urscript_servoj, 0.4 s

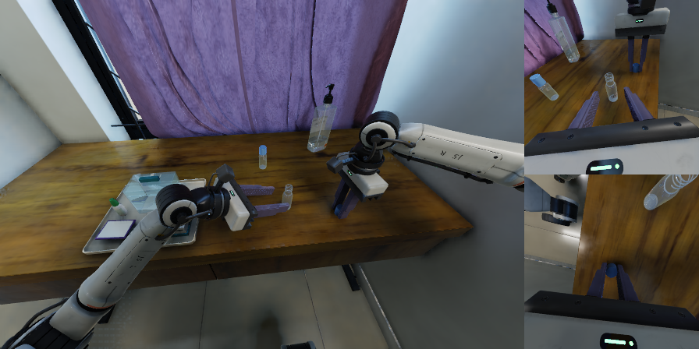R joints 84 57 -85 108 -93 91 -45, 441 -270 16, 0 0 -100, 99 10 0, 24. L joints 30 20 -41 117 -130 61 -9, 464 -82 64, 37 -80 -47, -91 -42 0, 60. Torso joints 214. Base. Head -6 42. Camera 153 -9 440, 74 -8 -67, -10 -99 0
servoj([1.4632, 0.9913, -1.4786, 1.8801, -1.6272, 1.5892, -0.7867]) # right
rq_move(208) # right
servoj([0.5195, 0.3441, -0.7078, 2.0384, -2.2776, 1.0677, -0.1569]) # left
rq_move(136) # left
set_torso([0.214])
set_base([0.000, 0.000, 0.0000])
set_head([-0.1049, 0.7323])

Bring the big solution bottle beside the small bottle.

rq_move(166) # right
set_base([0.000, 0.000, -0.0001])
